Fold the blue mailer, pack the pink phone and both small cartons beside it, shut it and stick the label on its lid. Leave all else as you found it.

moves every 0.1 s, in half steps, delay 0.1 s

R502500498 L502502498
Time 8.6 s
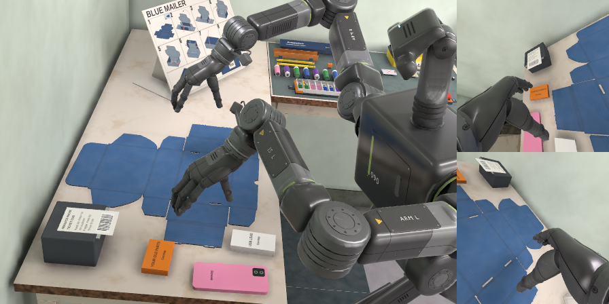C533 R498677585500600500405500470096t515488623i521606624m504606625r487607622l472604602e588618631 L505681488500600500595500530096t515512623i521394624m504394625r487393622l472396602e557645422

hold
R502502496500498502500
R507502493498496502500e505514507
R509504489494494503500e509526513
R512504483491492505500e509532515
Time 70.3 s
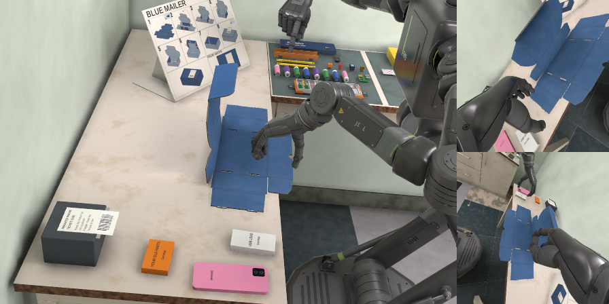C533 R565648639500600500452500412000t532578595i528610622m506540564r490538559l478538555e623630713 L548676527502600499586498449067t515494625i521412625m504412626r487411622l472409609e613630450

Rt499484516i498499501m500498511r500498505l501499501
Rt494457529i495498502m499510540r499499527l502495514
Rt489432528i494496502m499541557r498521555l500506540
Rt486429514i495496502m498565547r497556556l494541551
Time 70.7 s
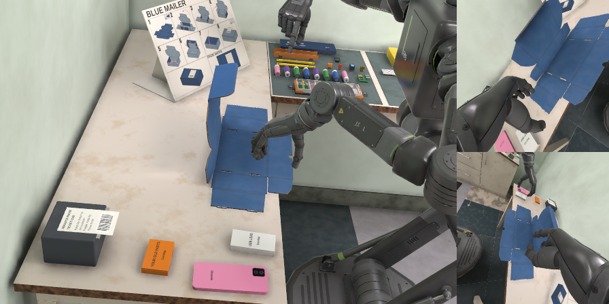C533 R565648639500600500452500412008t530552617i525609623m506541591r490534576l479533563e623630713 L548676527502600499586498449067t515494625i521412625m504412626r487411622l472409609e613630450

Rt488449500m499556521r498569534l494571531
Rt492473495l496554510
Rm500511499l497527495
Rr500507499l499510495
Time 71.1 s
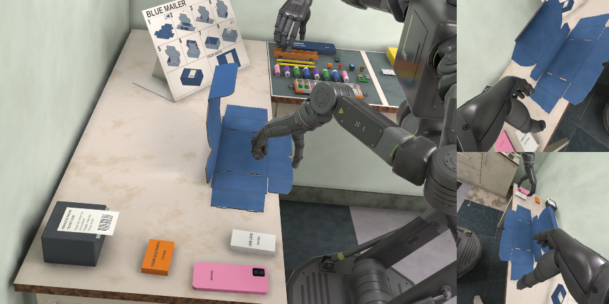C533 R565648639500600500452500412096t516490624i521606624m504603626r488602623l473597606e623630713 L548676527502600499586498449067t515494625i521412625m504412626r487411622l472409609e613630450

Rr500503499
hold
hold
hold
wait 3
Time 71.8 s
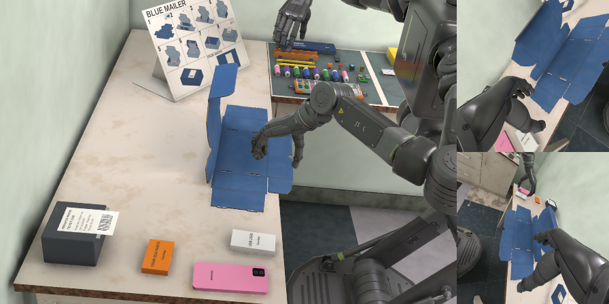C533 R565648639500600500452500412096t515488623i521606624m504606626r488607621l472603603e623630713 L548676527502600499586498449067t515494625i521412625m504412626r487411622l472409609e613630450

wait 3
R502520482496504504500t500511502i500496501m500495500r500494500l500496502 L493510507502510500500
R504538462489506509500t500516502i500490501m500490500r500489500l500491504 L486520517502520502500
R505556446485510511500t500516501i500488501m500489500r500487500l500490505 L480528524502530502500
R505566434482512514500t500512500i500488500m500489500r500487500l500489503 L475532528504536502500
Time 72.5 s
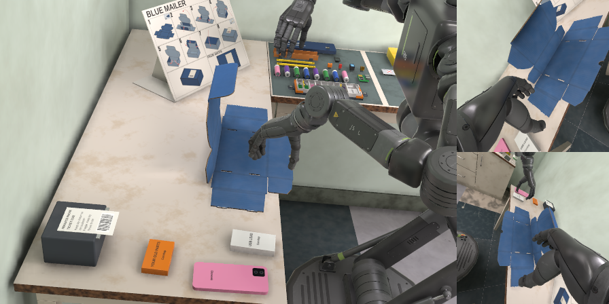C533 R565653634496600495449494414084t515500625i521598626m504599625r488598621l473595607e625632713 L546678529501600499580499440067t515494625i521412625m504412626r487411622l472409609e612632451

R505570428480512516500t500504500i500489500m500488500r500487500l500495501 L475534528504538502500
R507570428480512516500t500505500i500491500m500489500r500495500l500495500 L475534528504538504500
R507570428479512514500t501513499i500497500m500499499r500498500l500501500 L475534530504538504500
R507572428478512516500t500502500i500499500m500499500r500498500l500499500 L475536530504538504500
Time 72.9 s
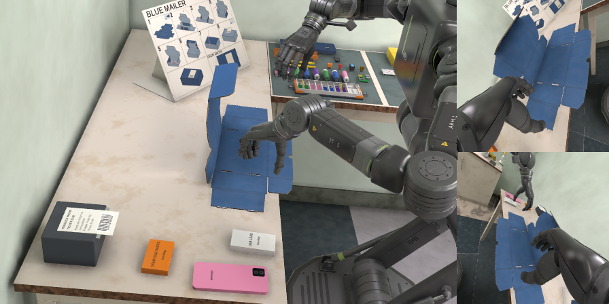C533 R566668618485597482443476421061t515508625i521585626m504585625r488586621l473586609e627641711 L541685535499600502561502420067t515494625i521412625m504412626r487411622l472409609e606637455

R507572428480514516500t500505500i500496500m500497500 L473538533504538502500
R507570428480514516500t500496500i500498500m500496500l500498500 L472542539504536502500
R505570432482512514500t500498500 L473552548502536502500
R504572436485510513500 L476558556500534502500
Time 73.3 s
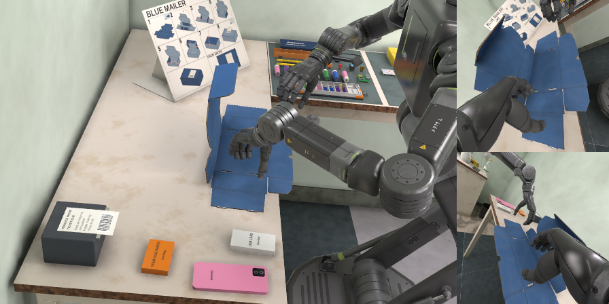C533 R567682602472591469440459432055t515513624i521582626m504583625r488584621l473585609e632660702 L535694543499600505536505407067t515494625i521412625m504412626r487411622l472409609e598644462

R502572442489508511500 L478552562498530502500
R501572450493506507500 L482544564496526500500
R498564460 L490532563494518499500
R499554468 L496522562494512499500
